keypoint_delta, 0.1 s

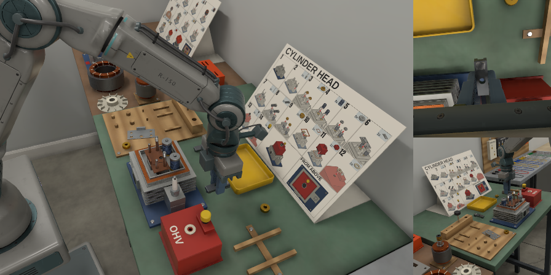R 56 572 484, 0 100 0, 41 0 -91, 17. Base. Camera 1454, 3 66 75, 100 -5 0

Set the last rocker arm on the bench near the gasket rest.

R533534486506501492498500509 B500500500
